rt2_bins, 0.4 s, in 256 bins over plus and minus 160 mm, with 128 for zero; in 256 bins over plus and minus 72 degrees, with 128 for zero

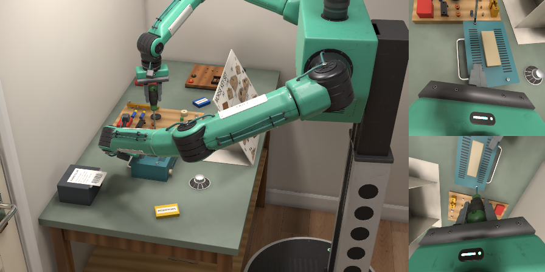R 639 -121 224, 0 0 -100, 95 30 0, 33. L 672 23 81, -26 -66 -70, -93 37 -1, 0. Base. Camera 278 1639 1245, 8 -83 -55, -99 -10 0

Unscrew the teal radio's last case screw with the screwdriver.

0 129 128 124 128 128 194 201 128 128 128 128 128 128 254 128 128 128
